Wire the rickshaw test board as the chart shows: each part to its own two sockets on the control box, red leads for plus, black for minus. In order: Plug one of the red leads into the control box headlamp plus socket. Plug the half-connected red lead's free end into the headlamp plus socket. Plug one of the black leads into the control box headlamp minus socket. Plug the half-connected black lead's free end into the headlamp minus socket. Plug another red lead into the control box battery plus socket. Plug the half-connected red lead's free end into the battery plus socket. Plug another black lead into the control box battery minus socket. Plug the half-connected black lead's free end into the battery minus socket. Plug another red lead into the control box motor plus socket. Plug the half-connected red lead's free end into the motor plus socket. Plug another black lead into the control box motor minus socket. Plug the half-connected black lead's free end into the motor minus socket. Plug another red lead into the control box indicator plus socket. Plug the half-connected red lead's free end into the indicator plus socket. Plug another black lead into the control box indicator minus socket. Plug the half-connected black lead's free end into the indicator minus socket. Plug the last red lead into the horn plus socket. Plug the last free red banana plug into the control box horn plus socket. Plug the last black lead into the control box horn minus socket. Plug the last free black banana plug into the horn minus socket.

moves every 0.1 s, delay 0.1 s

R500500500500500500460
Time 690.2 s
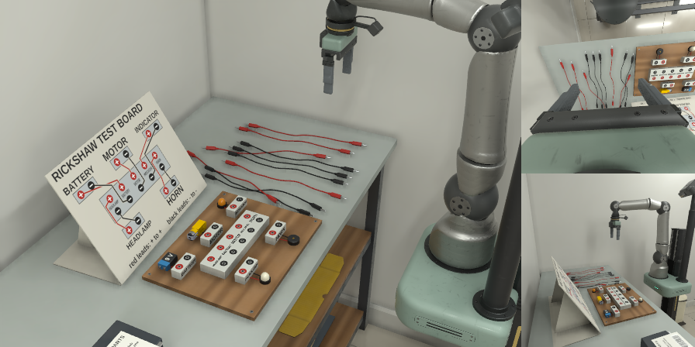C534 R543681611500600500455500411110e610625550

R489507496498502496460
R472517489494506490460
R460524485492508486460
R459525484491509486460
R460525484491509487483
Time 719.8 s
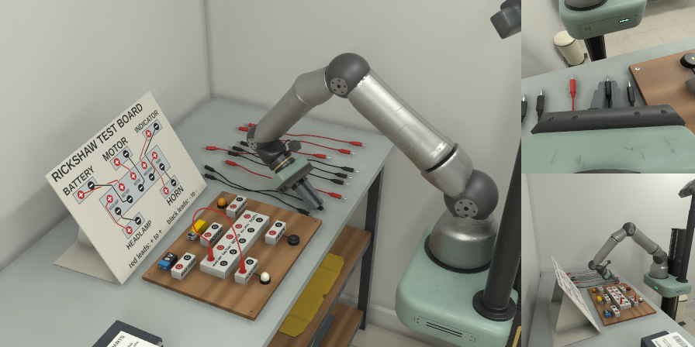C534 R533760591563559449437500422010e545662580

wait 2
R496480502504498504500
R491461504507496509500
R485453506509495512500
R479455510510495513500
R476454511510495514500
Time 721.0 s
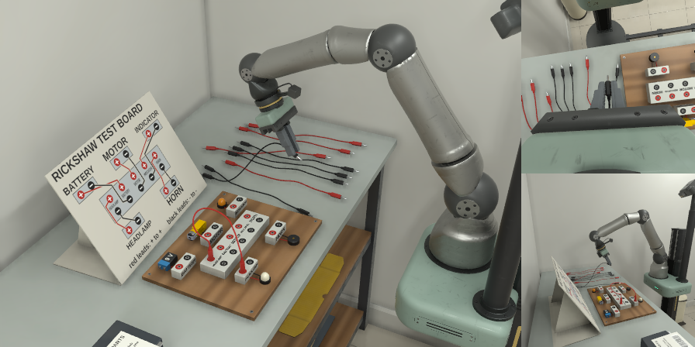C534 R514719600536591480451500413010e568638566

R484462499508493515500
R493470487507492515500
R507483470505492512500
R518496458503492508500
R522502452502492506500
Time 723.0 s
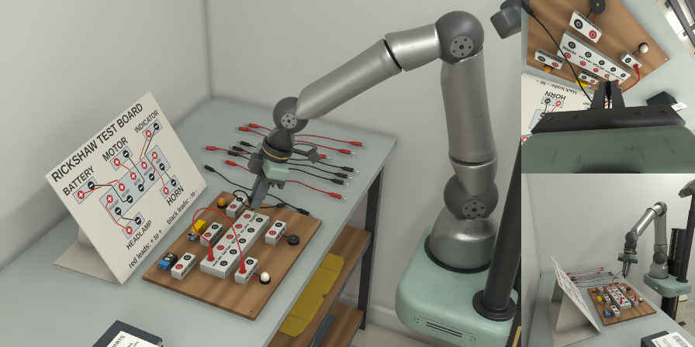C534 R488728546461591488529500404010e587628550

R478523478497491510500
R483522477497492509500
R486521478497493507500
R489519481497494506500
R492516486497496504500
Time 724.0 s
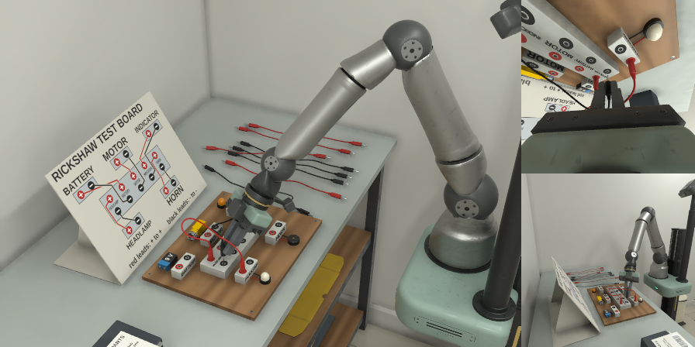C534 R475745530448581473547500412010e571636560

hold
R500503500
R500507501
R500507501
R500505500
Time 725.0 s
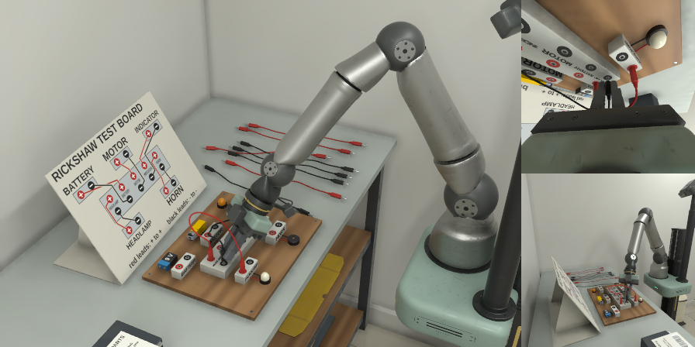C534 R475749530448581472547500412010e568638563

R500505501
R500510501
R500512500
R500512500
R500510500
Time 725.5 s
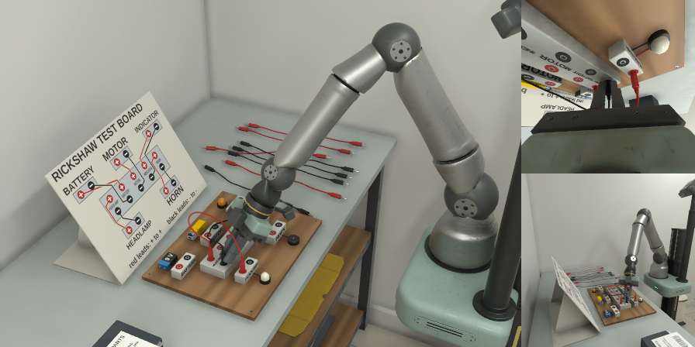C534 R475751530447580472547500412010e566639566

hold
hold
R500504500
R501499500
R501498500
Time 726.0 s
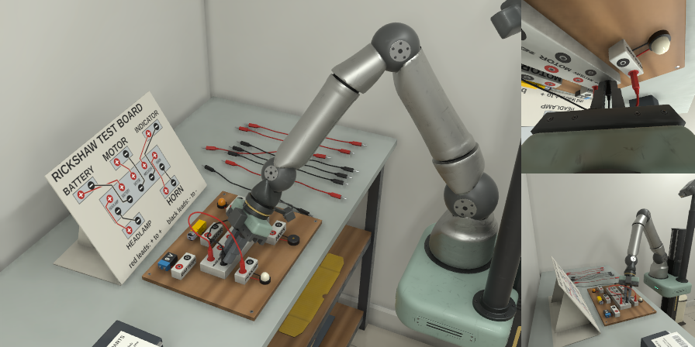C534 R475751530448581472547500412010e566639566

hold
hold
R500498500500500500514
hold
hold
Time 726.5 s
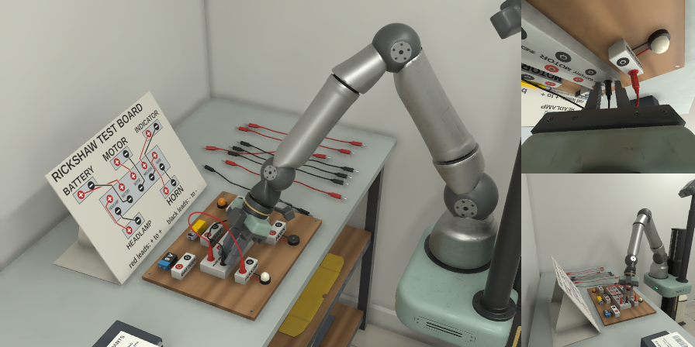C534 R475751530448581473547500412024e567639564

hold
R506493503
R515481509501499499500e523485489
R518477514503497495500
R514481517505494490500
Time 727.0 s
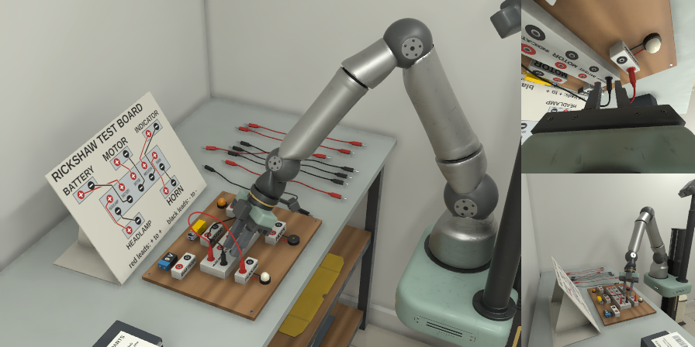C534 R480744534451583473549501413024e574634559

R509488519507492487500
R506493520509492485500
R503497518510492485500
R502498518510492486500
R502497518511492487500
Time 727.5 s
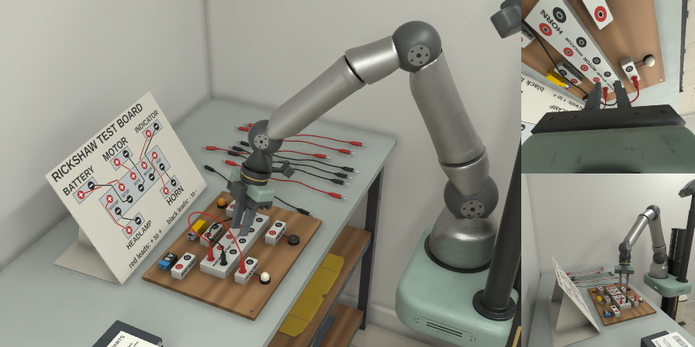C534 R484740544478596482562500421024e572634552

R501497517511492487500
R501497516511491487500
R501496517512491488500
R502495517512492489500
R502495516512492489500
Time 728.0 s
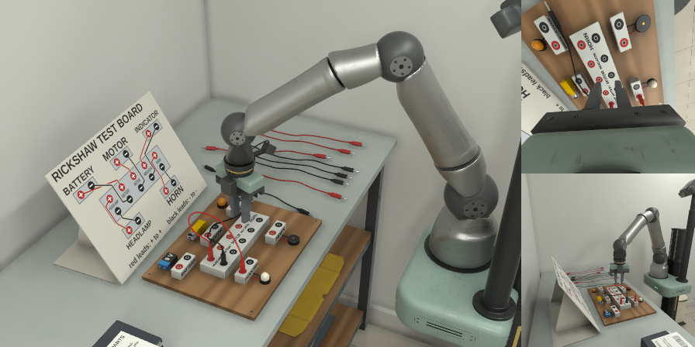C534 R484738554502600503574500432024e564638550

R501494516513491489500
R501494516513491489500
R502494516513492490500
R502494516514492491500
R501494516514492491500
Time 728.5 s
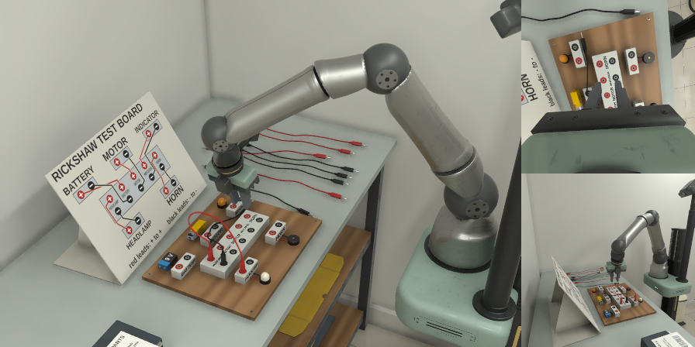C534 R485734563519594529584500445024e557643546

R501494516514492491500
R501499514513492492500
R501506511511493494500
R501508507507496497500
R500504503503499499500
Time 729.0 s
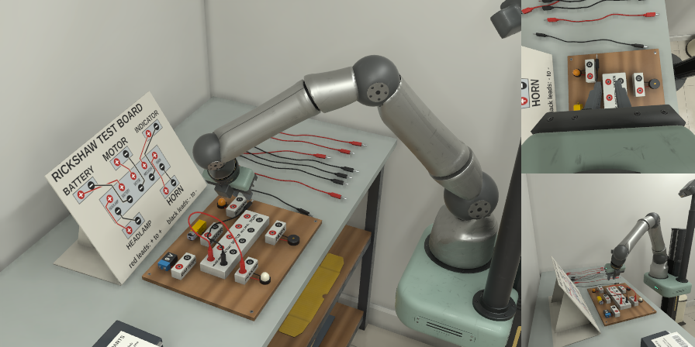C534 R486735569525582551590500456024e552647541

hold
hold
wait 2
R498506516503501498500
R496512532507502497500
R497516536508503496500
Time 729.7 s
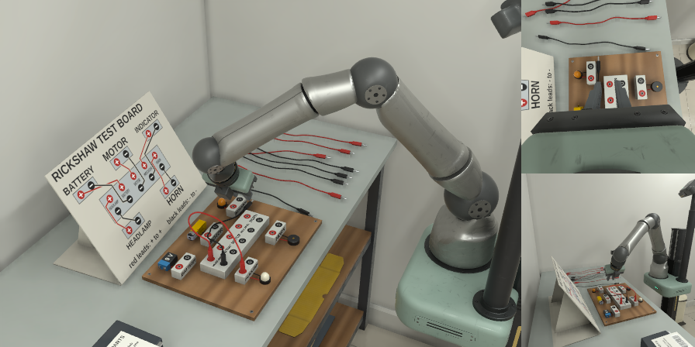C534 R485737574527580554589500455024e549650542

R501515530507503496500
R503515524506503497500
R504515517505502498500
R504514510503501498500
R502512505
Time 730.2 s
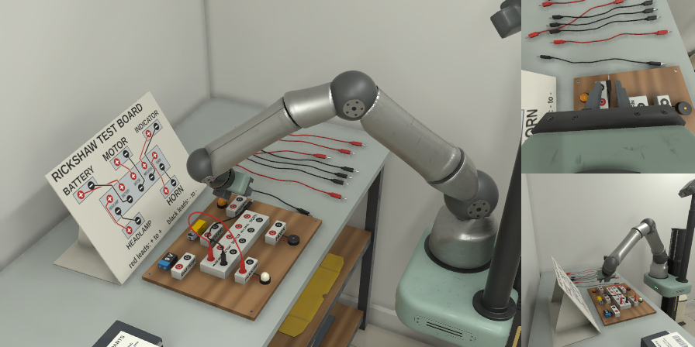C534 R486745588534571561587500451024e542657544

R501507502
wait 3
R500500500
hold
hold
R502502503494500504490
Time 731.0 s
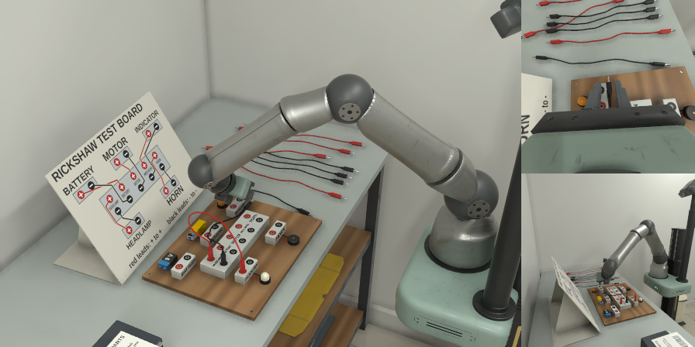C534 R486748589535571561587500451024e541657544

R504504507487500508500
R506504510484501510500
R505505508483501510500
R505504508483500509500
R505504509484500509500
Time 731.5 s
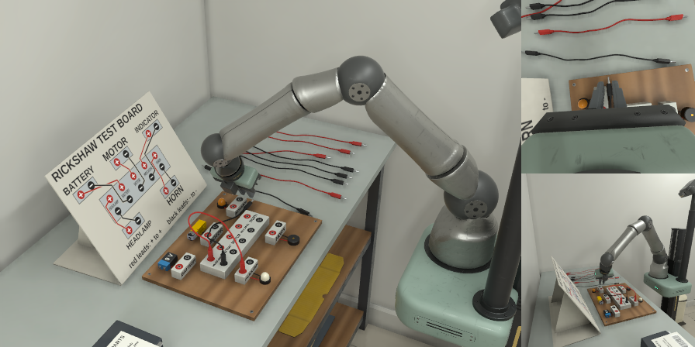C534 R488750593523588540587500450014e550649556

R505506508484500510500
R504508507485500509500
R503513505491500506500
R501518502496500502500
R500515500
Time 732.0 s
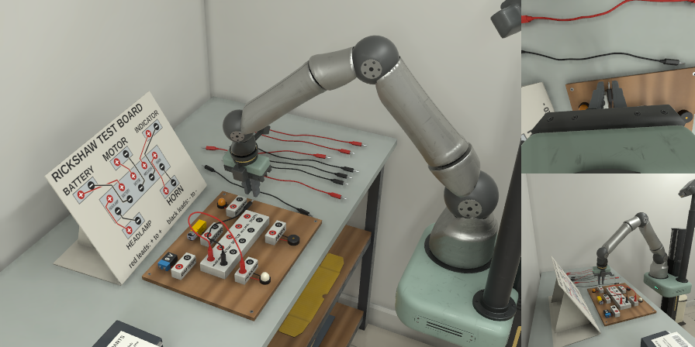C534 R490755596510598518587500450014e555646565

R500511501
hold
hold
hold
R500500500500500500486
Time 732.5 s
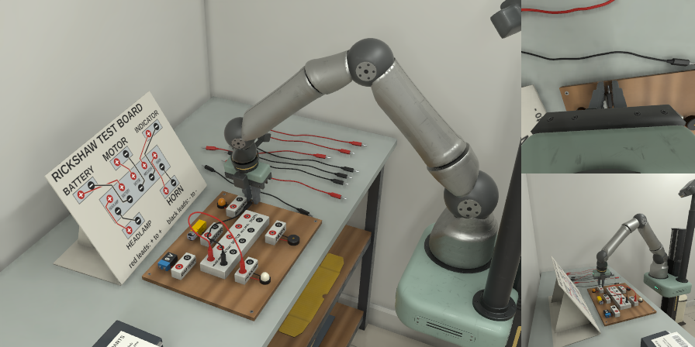C534 R490759596510598518587500450014e554647566

hold
hold
hold
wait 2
R500489500
R501478499
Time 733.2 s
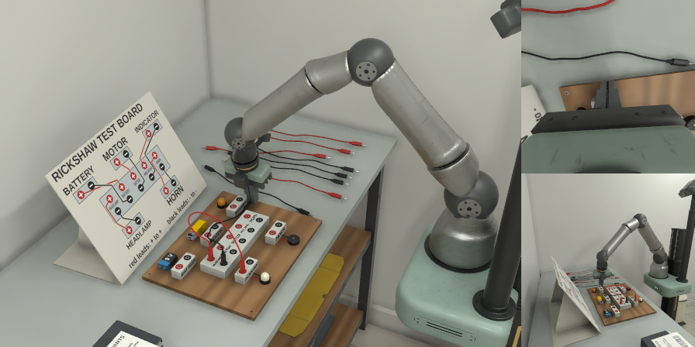C534 R491758596511598518587500450003e555647565

R506475497
R514480494500499500500
R525488489500497500500
R531496485500496500500
R526503487
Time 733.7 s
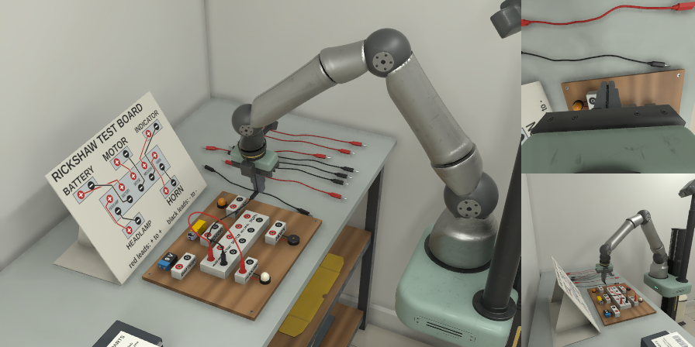C534 R497749594510598518588500452002e563640563

R517508492500498499500
R508511496
R503512499
R500513500
R500512500
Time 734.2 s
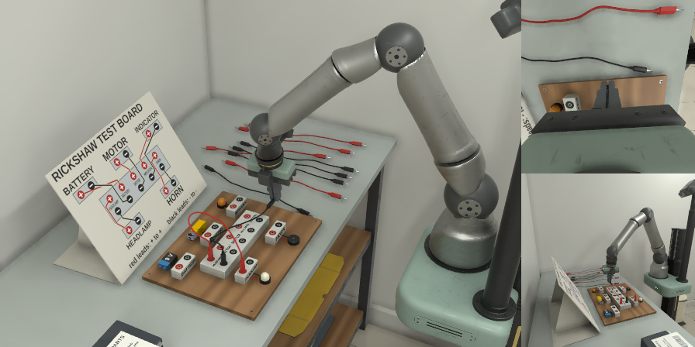C534 R505754590510598519589500455002e566638561

R500512500
R500512501
R500508500
hold
hold
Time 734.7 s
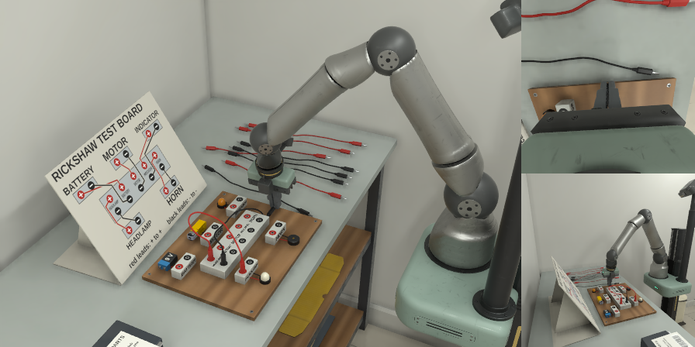C534 R505759590510598519589500455003e564640562

R500500500500500500522
hold
hold
hold
R499493499501500500500
